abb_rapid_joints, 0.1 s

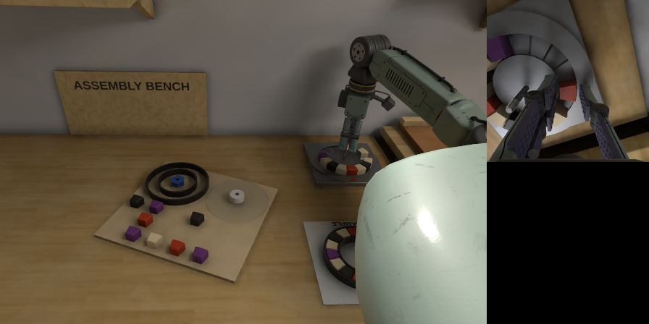R joints 36 99 -82 59 94 -102 -43, 869 -73 41, 0 0 -100, 92 -40 0, 29. Torso joints 611. Base. Camera 44 261 543, 82 -5 -57, -4 -100 3
MoveAbsJ [36.5,99.1,-81.6,59.1,93.8,-101.7,-43.0], vmax, fine, tool0;
g_MoveTo 29.5;
Set_torso [610.5];
Set_base [0.0,0.0,0.0];

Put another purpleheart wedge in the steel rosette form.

MoveAbsJ [35.6,101.7,-81.6,57.2,95.6,-103.3,-48.1], vmax, fine, tool0;
